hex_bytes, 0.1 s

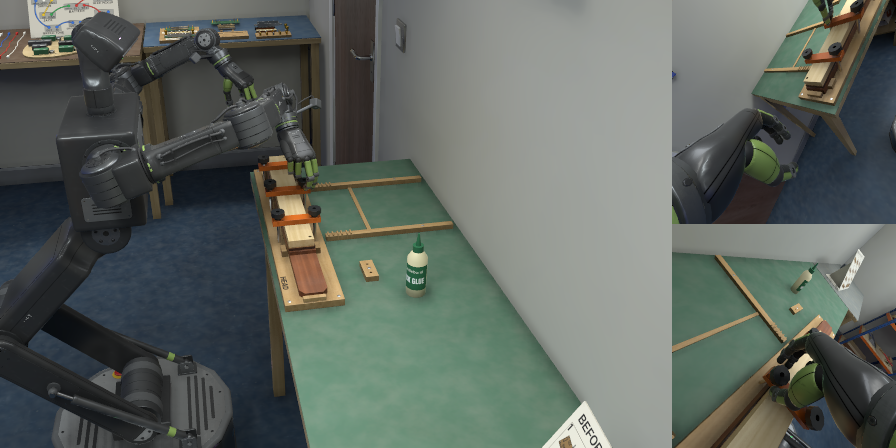R -85 815 1699, -1 100 0, 52 1 -85, 37, tips 16 21 124, 24 72 126, 6 72 125, -10 40 62, -21 39 57. L -295 765 2106, 0 100 0, -92 0 40, 37, tips 15 -21 124, 23 -73 125, 6 -73 125, -10 -40 66, -22 -39 60. Base. Camera 916, 0 48 87, 100 0 0

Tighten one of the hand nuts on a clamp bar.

8057FF7FE7FC8065289FA8008008008008008008008008008008008007F97FE80F8008008008008008009DF800800800800800800800800800800800800800800800800800800
